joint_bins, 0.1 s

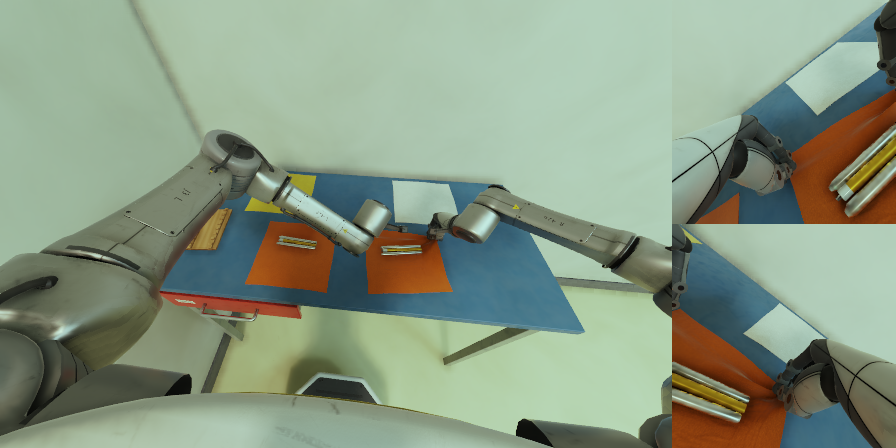R joints 45 62 -60 100 -140 56 -121, 619 -277 170, -1 0 -100, 100 -1 -1, 0, tips 20 57 129, 26 61 136, 6 58 135, -11 53 131. L joints 80 22 -108 98 34 -68 118, 620 -63 170, 0 0 -100, -100 0 0, 0, tips 19 -54 130, 27 -59 136, 6 -47 131, -11 -51 132. Torso joints 849. Base. Head 6 50. Camera 134 6 795, 63 7 -77, 11 -99 0

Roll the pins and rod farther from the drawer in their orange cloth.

128 128 128 128 128 128 128 0 128 128 128 128 127 127 128 128 128 128 128 128 128 128 127 128 128 128 128 0 128 128 128 128 128 128 128 128 128 128 126 128 129 128 128 128 128 128
